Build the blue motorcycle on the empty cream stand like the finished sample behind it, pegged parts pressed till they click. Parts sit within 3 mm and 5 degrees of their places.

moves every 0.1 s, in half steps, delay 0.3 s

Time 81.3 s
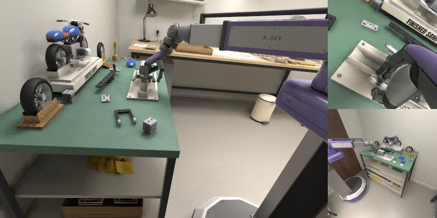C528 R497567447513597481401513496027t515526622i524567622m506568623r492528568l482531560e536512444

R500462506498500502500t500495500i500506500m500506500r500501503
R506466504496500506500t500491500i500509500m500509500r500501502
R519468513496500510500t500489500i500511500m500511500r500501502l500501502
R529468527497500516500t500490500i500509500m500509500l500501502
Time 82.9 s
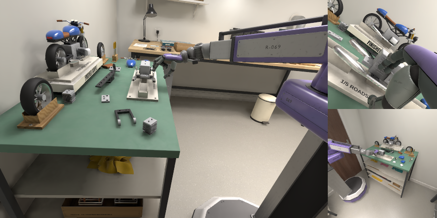C528 R504564470451587494413450496055t515512622i524582623m506582623r492531578l482532570e565527457

R496524496502500502500
R500522498
R500520500
R500520500
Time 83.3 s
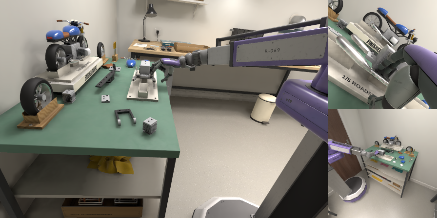C528 R502570470447585497415447495055t515512622i524582623m506582623r492531578l482532570e564534456

R500524500
R498528500i499497500
R494526500i499494500m499495500
Ri499492501m499492501
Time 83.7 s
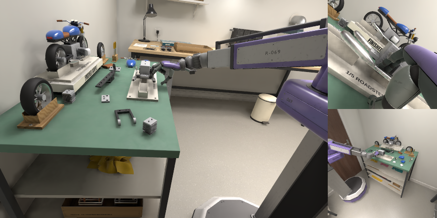C528 R502573470446584498416446495059t515512622i524586623m507586623r492531578l482532570e564537456

Ri499490501m499490501
Ri499489501m499489501
Ri499488500m499489501
R492522500i499487500m499488501
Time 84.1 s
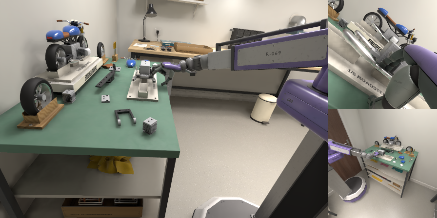C528 R503573470444583498417444495062t515512622i524589623m507588622r492531578l482532570e565539456

R492526500i500486500m499487501
R492528500i500486500m499486500
Ri500485500m499485500
Ri499485500
Ri499484500m499484500
Ri499483500m499483500
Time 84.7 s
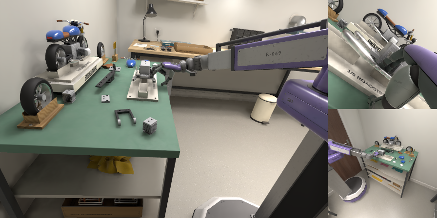C528 R503573470443582498418443495060t515512622i524587623m506587623r492531578l482532570e565540456

R492526500t500497500i499487501m499486500
R492512500
R492496500
R494480500
R498468500i499492500m500491499
R506462498i499497500m500497499
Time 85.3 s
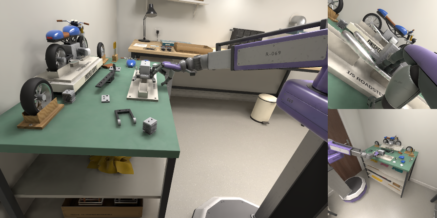C528 R502572470444583498418444495059t515510622i524584623m506584624r492531578l482532570e565539456

R510466496500498496500t500506500i500502499m501502499
R516476493t500502500i501508499m501508500
R518482491500498498500t500498500i501511499m500512500
R519484485500498498500t500492500i501513500m500514501
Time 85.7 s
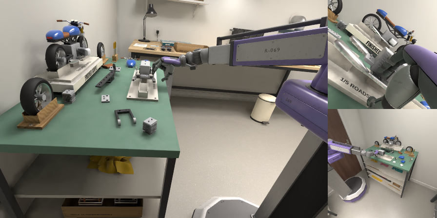C528 R502566470447585497416447495050t515510622i523575624m506574623r492531578l482532570e564533456

R517484475500496496500t500492500i500510500m500510500
R514484461500496496500
R508482444500494494500
R493482422504492490500m500501500
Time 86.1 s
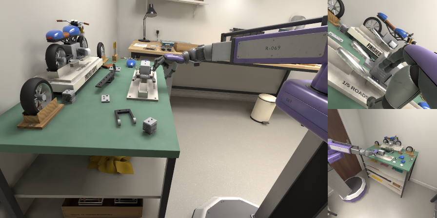C528 R506563467448586496415448493065t515508622i524587623m506587623r492531578l482532570e567528454

R478486405506490488500
R464490395509490484500
R453494390511488482500
R445498386513488479500
